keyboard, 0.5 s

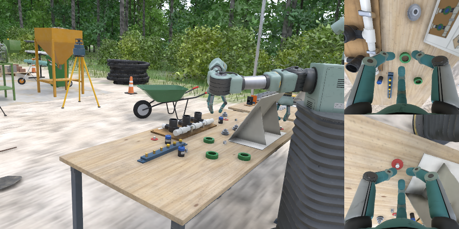R 745 409 1713, -4 100 -6, -78 -7 -62, 25, tips 0 -20 147, 18 10 146, -18 10 146. L 250 325 1469, 0 100 0, 100 0 -1, 40, tips 0 34 147, 22 -13 147, -22 -13 147. Base. Camera 484, 1 24 97, 100 -6 0

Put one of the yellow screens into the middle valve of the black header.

R> a2 f19 q3 j1 L> a104 f45 s93 q3 x14 thumb 0 -5 -1 index -4 3 -2 middle 4 3 -2
